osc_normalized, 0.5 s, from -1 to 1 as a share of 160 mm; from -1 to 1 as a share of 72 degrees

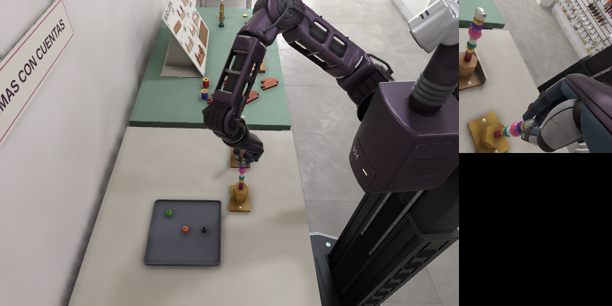R 396 -84 185, 13 5 -99, -91 -38 -14, 6, tips 11 28 104, 19 46 105, 4 48 105, -9 36 47, -18 35 43. Base. Camera 501 466 832, -8 -66 -74, -100 9 3

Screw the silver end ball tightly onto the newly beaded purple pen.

[0.002, -0.001, 0.002, -0.001, -0.002, -0.119, 1.00, 0.000, 0.000, 0.000, 0.000, 0.000, 0.000, 0.000, 0.000, 0.000, 0.000, 0.000, 0.000, 0.000, 0.000, 0.000, 0.000, 0.000, 0.000]
